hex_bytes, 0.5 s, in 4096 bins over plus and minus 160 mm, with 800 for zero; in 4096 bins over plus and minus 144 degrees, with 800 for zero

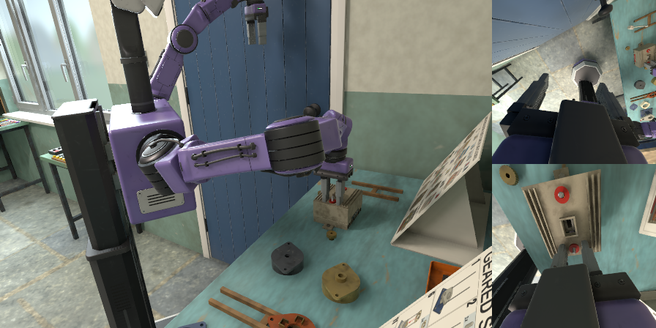R 210 460 832, 0 100 0, 82 0 -58, 30. L 39 40 1317, 0 100 0, 34 0 -94, 94. Base. Camera 543, -3 37 93, 100 8 0

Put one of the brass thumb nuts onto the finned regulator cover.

93A72D57B8008008909EB800800800800800800000800800800
